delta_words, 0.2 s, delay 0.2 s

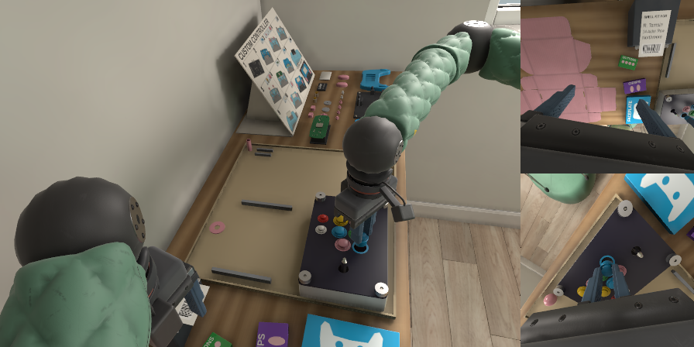R 133 548 442, -1 100 0, -78 0 -62, 18. L -158 404 177, 0 100 0, 53 0 85, 110. Base. Camera 1447, -7 65 76, 99 11 0

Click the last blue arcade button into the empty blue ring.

R right 1 down 2 near 1 tipaway 0 close 18 L right 0 B500500500
